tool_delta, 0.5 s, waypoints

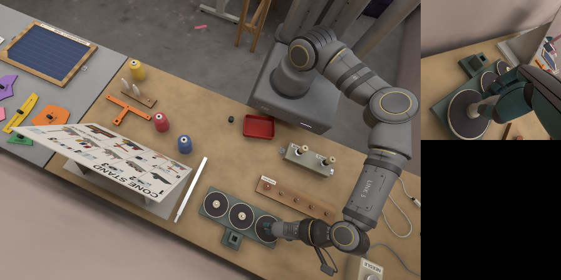R 223 684 -31, -2 100 -3, -97 -1 22, 10, tips 12 28 104, 18 48 105, 4 53 105. Base. Camera 761, 5 93 36, 100 -5 0

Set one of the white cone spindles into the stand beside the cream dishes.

R499501499498499538490t500509497i500497499m500495498 B500500500
